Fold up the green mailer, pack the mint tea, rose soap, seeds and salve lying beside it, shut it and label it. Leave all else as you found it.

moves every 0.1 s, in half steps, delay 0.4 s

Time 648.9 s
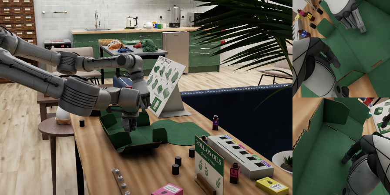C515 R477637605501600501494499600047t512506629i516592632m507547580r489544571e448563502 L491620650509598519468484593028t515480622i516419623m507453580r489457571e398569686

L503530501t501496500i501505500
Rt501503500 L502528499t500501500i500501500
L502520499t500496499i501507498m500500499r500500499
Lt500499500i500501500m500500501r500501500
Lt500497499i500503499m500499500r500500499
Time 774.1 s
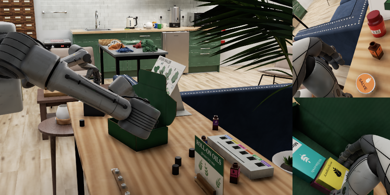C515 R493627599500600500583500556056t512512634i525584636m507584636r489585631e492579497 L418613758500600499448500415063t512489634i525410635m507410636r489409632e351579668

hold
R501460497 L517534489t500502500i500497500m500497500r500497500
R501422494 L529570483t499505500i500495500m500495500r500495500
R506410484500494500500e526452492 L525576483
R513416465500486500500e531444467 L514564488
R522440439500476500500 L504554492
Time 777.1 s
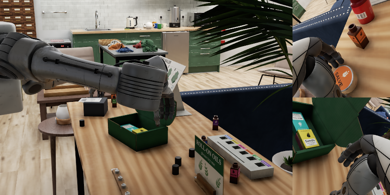C515 R511600556500600500536500593063t512511634i525591636m507590636r488591631e495543444 L423635755500600500448500415069t512492634i525406635m507407636r489406632e357586663

Lt501496500i500505500m500506500r500505500
Lt501496500i500505500m500506500r500505500
Lt501496500i500505500m500502500r500505500
Lt500501500i500505500m500500499r500505500
Lt500496500i500502500m500502499r500506500
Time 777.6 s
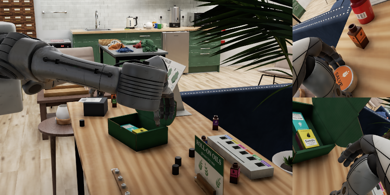C515 R511600556500600500536500593063t512511634i525591636m507590636r488591631e495543444 L423635755500600500448500415054t513485634i525415635m507415636r489413632e357586663

Lt501489499i500504499m500505499
Lt501481497i499507498m500506499
Lt501481497i499508498
Lt501482497i499510498m500507498r500502500
Lt501483498m500508499
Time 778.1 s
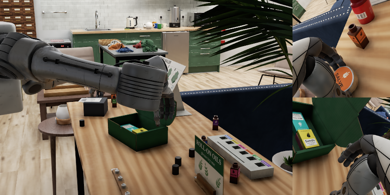C515 R511600556500600500536500593063t512511634i525591636m507590636r488591631e495543444 L423635755500600500448500415051t513485634i525418636m507418635r489422632e357586663

Lt501483498
Lt501483498i499510499
Lt501482497m500508498
Lt501482497
Lt501482497
Lt501482497
Lt501482497
L499500498t501482497
Lt501482497
Lt501482497
L499494498t501482497
L499466498t501482497
L499432496t501482497
L503410479t501482497
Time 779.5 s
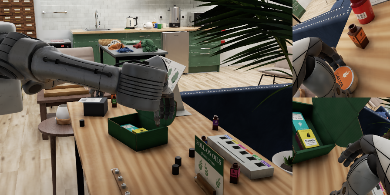C515 R511600556500600501536499593063t512511634i525591636m507590636r488591631e495543444 L423635755500600500448500415048t513483634i525419635m507418636r489425632e357586663

L506406462t501482497
L510418443500504500500t501482497
L516436427500508500500t501482497
L520458412498510501500t501482497
L521478402498514501500t501482497
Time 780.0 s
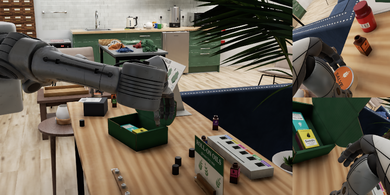C515 R511600556500600500536500593063t512511634i525591636m507590636r488591631e495543444 L423621752500600500448500415048t513483634i525419635m507418636r489425632e353585665

L522492396497516499500t501482497
R499498498 L522498396497516499500t501482497
L522498396497516502500t501482497e491524480
L522500396497516502500t501482497
L522500396498516501500t501482497
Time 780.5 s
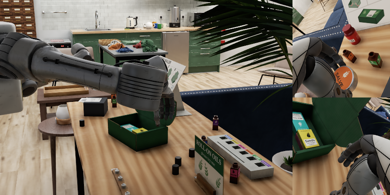C515 R511600556500600500536500593063t512511634i525591636m507590636r488591631e495543444 L428608730500600501441501420048t513483634i525419635m507418636r489425632e346592660

L522498396497514499500t501482497
L522498396497516499500t501482497
L523500398497516499500t501482497
L523500398498516501500t501482497
L525500397498516501500t501482497
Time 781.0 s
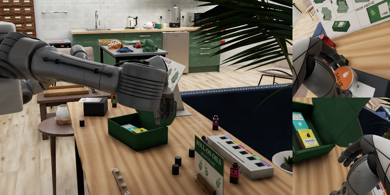C515 R511600556500600500536500593063t512511634i525591636m507590636r488591631e495543444 L434608702500600501430501429048t513483634i525419635m507418636r489425632e344600653

L527498397498516501500t501482497
L531498399497516499500t501482497
L539498404497514499500t501482497
L548498407498514501500t501482497
L557498413498516501500t501482497
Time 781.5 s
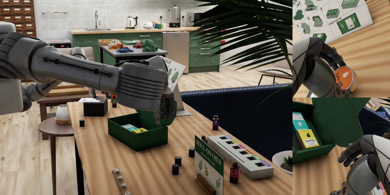C515 R511600556500600500536500593063t512511634i525591636m507590636r488591631e495543444 L441608674500600501420500440048t513483634i525419635m507418636r489425632e348606646

L562500417500514500500t501482497
L563498422499514498500t501482497
L563498422499514498500t501482497
L565498420499514498500t501482497
L566498422500514500500t501482497
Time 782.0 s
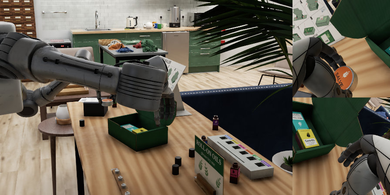C515 R511600556500600500536500593063t512511634i525591636m507590636r488591631e495543444 L454608649499600500413500451048t513483634i525419635m507418636r489425632e362608640

L564498423500514500500t501482497
L559498429499512498500t501482497e556488476
L536498457t501482497e533490488
L510496486499502498500t501482497e511496495
Lt501482497
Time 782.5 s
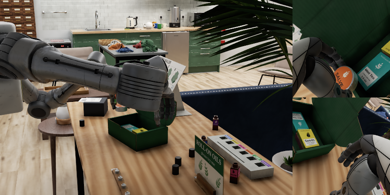C515 R511600556500600500536500593063t512511634i525591636m507590636r488591631e495543444 L473608627499600501407499463048t513483634i525419635m507418636r489425632e380607632

Lt501482497
Lt501482497
Lt501482497
L497498502t501482497
Lt501482497
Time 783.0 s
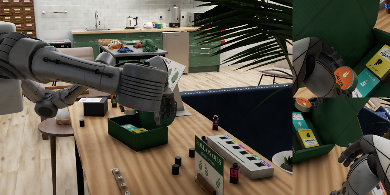C515 R511600556500600501536499593063t512511634i525591636m507590636r488591631e495543444 L479608619499600500405500467048t513483634i525419635m507418636r489425632e385606630

L497498502t501482497
Lt501482497
Lt501482497
Lt501482497
L498516501t501482497
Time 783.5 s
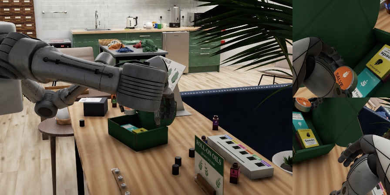C515 R511600556500600501536499593063t512511634i525591636m507590636r488591631e495543444 L479608619500600500405500467048t513483634i525419635m507418636r489425632e384606630

L497546502t501482497
L496560501t501482497
L497552499t501482497
L497542499t501482497
L497538499t501482497
L496528501t501482497
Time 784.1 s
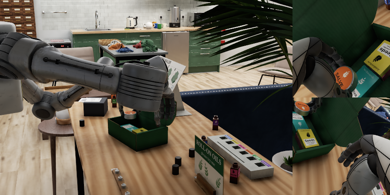C515 R511600556500600501536499593063t512511634i525591636m507590636r488591631e495543444 L479617619499600500406499467048t513483634i525419635m507418636r489425632e381608629

Lt501482497
L498500501t501482497
Lt501482497
L497498499t501482497
Lt500491499i499505499m500504499
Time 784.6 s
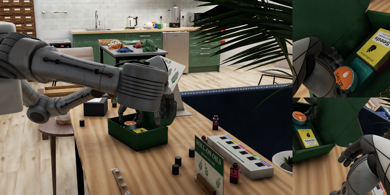C515 R511600556500600501536499593063t512511634i525591636m507590636r488591631e495543444 L479626619499600500405499467048t513483634i525419635m507418636r489425632e377611627

Lt500501500i500501500m500501500
Li500499500m500499500r500499500
hold
Lt500499500i500498500m500499500r500498500
Lt500501500m500499500r500498500
Lt499504500i500495500m500495500r500495500
Lt499505500i500494500m500494500r500491500
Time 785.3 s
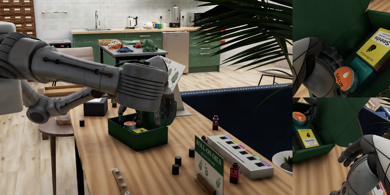C515 R511600556500600501536499593063t512511634i525591636m507590636r488591631e495543444 L479626619500600500405500467052t513485634i525417636m507416636r489424632e377611627

Lt500502500r500489500
hold
hold
Lt500499500
hold
hold
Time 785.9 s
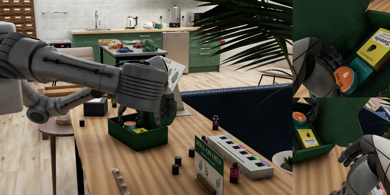C515 R511600556500600501536499593063t512511634i525591636m507590636r488591631e495543444 L479626619500600500405500467062t512489634i525411636m507410636r489412632e377611627

Rt501504500i500497500m499496500r500497500 L498458501
Rt501508501i500494500m499493500r500493500 L497418502500502500500
Rt502510501i500491500m500490500r500490500 L485408510502512499500
Rt502511500i500490500m500489500r500489500 L472418519505520497500
Rt501508500m500495500r500495500 L461438528507528496500e482474556
R494492506t501504500i500494500m500495500r500495500 L456458532508534497500
R481470532503510498500t500500499i500498500m500499500 L453464534507536496500
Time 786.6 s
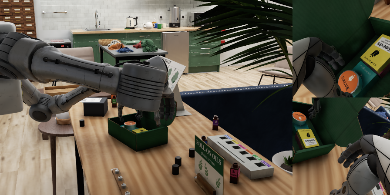C515 R511600556500600501536499593053t513516634i525586636m506585636r488586631e495543444 L479615620500600500405500469061t512488634i525411636m507410636r489411632e381607631

R465444559507520496500t500506498i500495499m500496499 L453466534507538496500
R457432572507524493500t500501500i500498500m500499500 L453468534507538496500
R455432573509524492500t500506499i500496499m500498499 L454470536507536496500
R455432573510522493500t501511498i500494499m500497499 L462472533507536496500
R457432572510522493500t500498500i500501500m500501500 L470472530506538494500
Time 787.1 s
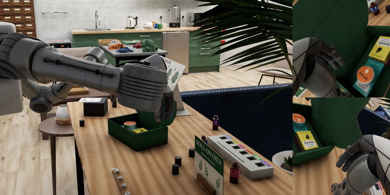C515 R508596561501600502541497591034t514525634i524576636m506576636r488576631e497545449 L469601628505600507400506498061t512488634i525411636m507410636r489411632e371602645

R460434573510524493500e522494611 L477474527503536493500
R462434576510524493500t499492502 L483478526503536493500
R478438582509524492500 L488480525503536493500
R496444587507524493500 L494482523502536492500
R519456589506522494500 L497482521502536492500e496478515
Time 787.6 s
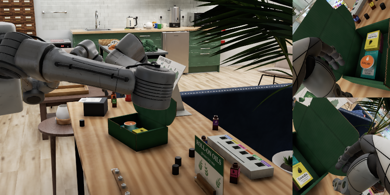C515 R498577581509599510560487579025t516532633i525572635m506573635r488576631e504547475 L459593636514598511406509534061t512488634i525411636m507410636r489411632e359594657

R539466587506520494500 L501482519502536492500
R551474584506520494500 L505484518502538492500
R551480576506518494500 L508486519502536492500
R533486545 L510486518501536490500
R511494512 L512486514501536490500
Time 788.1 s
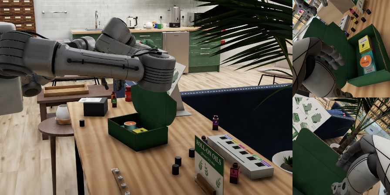C515 R498563605517598514575478562032t515526634i524574635m506575635r488576631e504542505 L458588643524597507424514564061t512488634i525411636m507410636r489411632e355587662

L512484511502536492500
R502500492502500499500 L513486513502536492500
R502500496e502492499 L516488516502536492500
Re502492499 L516490516500536493500
L517488515500536493500
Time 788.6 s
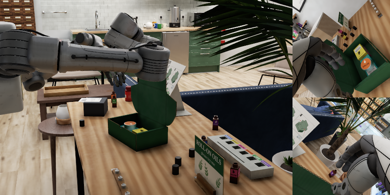C515 R506559619521597514580475554032t515526634i524574635m506575635r488576631e502541515 L461585648533594498453519586061t512488634i525411636m507410636r489411632e360581666

L517488515502534492500
L516488513502534492500
L516488513501536490500
L517486515502536492500e552450501
L519486514502536492500e549432508
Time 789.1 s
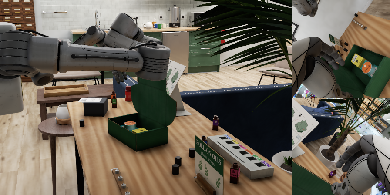C515 R506559619521597515580474554032t515526634i524574635m506575635r488576631e502539515 L466582652538591485487521597061t512488634i525411636m507410636r489411632e371574667

L517488515502536492500e548426506
L514488514502532492500e547430502
L509490506501520494500e535454498
L502494499502506499500
hold
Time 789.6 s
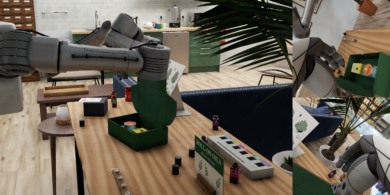C515 R506559619521597515580474554032t515526634i524574635m506575635r488576631e502539515 L471579656539588471523521595061t512488634i525411636m507410636r489411632e384560668

hold
hold
hold
hold
R501498497 L501498494
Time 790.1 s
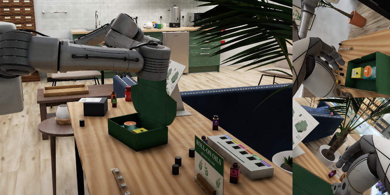C515 R506559619521597515580474554032t515526634i524574635m506575635r488576631e502539515 L473578658538586467536519591061t512488634i525411636m507410636r489411632e387554668

hold
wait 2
R499540496 Lt501497500i500503500m500504500r500504500
R501582494 Lt501493500i500507500m500507500r500505500
R502590496502500496500 Lt502491500i500505500m500506500r500505500
R503574498506500491500 Lt501496500i500505500m500506500r500505500
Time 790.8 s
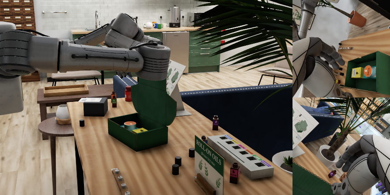C515 R507559619521597515580474554032t515526634i524574635m506575635r488576631e502539515 L473578658538587467536519591061t512488634i525411636m507410636r489411632e387554668

R501556497510500486500 L498498497t501496500i500505500m500505500r500505500
R498540497514500481500e492540488 Li500503500m500502500
R494520494518500476500e494530487 Lt501491499i499505499m500503499
R493504493518500473500e496526486 Lt500499500i500501500m500501500
R493498493519500471500e495526489
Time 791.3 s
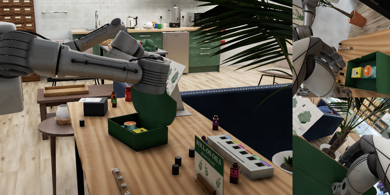C515 R508578619526595517579469553032t515526634i524574635m506575635r488576631e500554511 L473578658538587467536519591046t514480634i525418636m507419636r489418632e387554668

R493496493520500469500e493528490 Lm500499500
R490498492520500472500e492528491
R490498492520500472500e491526494
R493500493520500469500e491526494
R493504493520500469500e491524497
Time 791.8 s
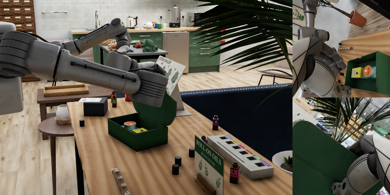C515 R507581618548582532568442546032t515526634i524574635m506575635r488576631e499561508 L473578658538587467536519591039t514477634i525421635m507421636r489420632e387554668

R493508493520500472500t500502499
R493510493520500472500
R494514494519500471500t500503499i500498500
R497518495517500474500i500499500r500499500
R498520497512500482500t500508499i500495499m500498499r500495500e493514507
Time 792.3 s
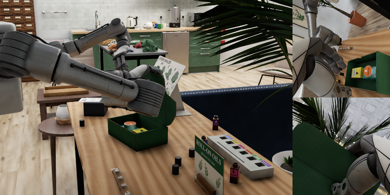C515 R505580617567558545549419533035t514525634i525576635m506575635r488576631e496568506 L473578658538587467536519591040t514477634i525421636m507421635r489420632e387554668

R498522497507500488500t500508499i499493499
R498520497503500493500t500507499i499491499
R501520497t500505499i499491499m500498500r500498499
Rt499493501i500497500m500502501r500504500
Ri501498501m500502501
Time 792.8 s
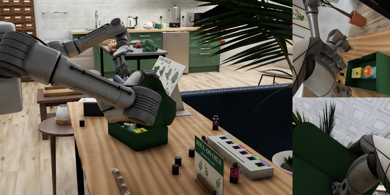C515 R504582616577536552530407520031t515530633i525580635m506574635r488573632e494573507 L473578657538587467536519591040t514477634i525421636m507421635r489420632e388554668

Rt499492502i501498501r500504500
R502504499r500502500
Ri500495499r501500500
Ri500494499r500499500
R504502499498502501500t500499500i500496500m500502500r500501500
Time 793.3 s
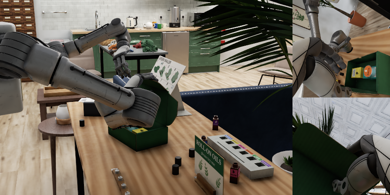C515 R503584616578534553528406519032t515528633i525578636m506575635r488575631e493574507 L473578657538587467536519591040t514477634i525421636m507421635r489420632e387554668

R507492503492502513500t499496500i500501500m500505500r500504500
R511482505482502524500m500504500
R511478505478500529500e515470497
R507474503480500531500i499500500e516464502
R499454496480502528500e515462504
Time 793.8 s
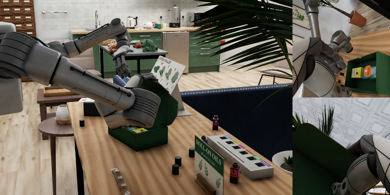C515 R503584616577536552530407520034t514526634i525576636m506576635r489576631e494574506 L473578657538587467536519591040t514477634i525421636m507421635r489420632e387554668

R491436489482500527500e516456506
R482424488483500526500i500501500e517450510
R482424483484498523500e516450509
R493442476484488516500
R508462466484476508500
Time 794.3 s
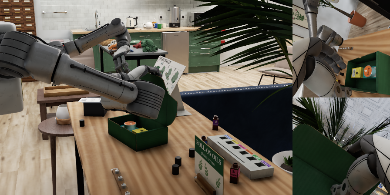C515 R504577616563565542554424536040t514522634i524578635m506579635r489580631e498564506 L473578658538587467536519591040t514477634i525421636m507421635r489420632e387554668

R518478459487468502500
R521488457492466498500
R524492457493464497500e510460397
R524496460491464497500
R524496460491464497500
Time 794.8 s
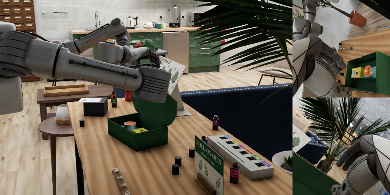C515 R502563610547580538558440554041t514522634i524579636m506579635r489580631e503551496 L473578658538587467536519591040t514477634i525421636m507421635r489420632e387554668

R524496460492462498500
R525496459492462498500
R526496461492464498500
R525496462492464498500
R523498463491464497500
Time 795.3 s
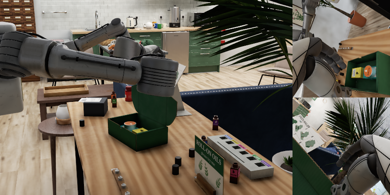C515 R508561600536582544535444576041t514522634i525579636m506579635r489580631e504540470 L473578657538587467535519591040t514477634i525421636m507421635r489420632e387554668

R521500467492464496500
R522500471492464496500
R519502475494464494500
R516504477496464493500
R515506480496464493500e489392544
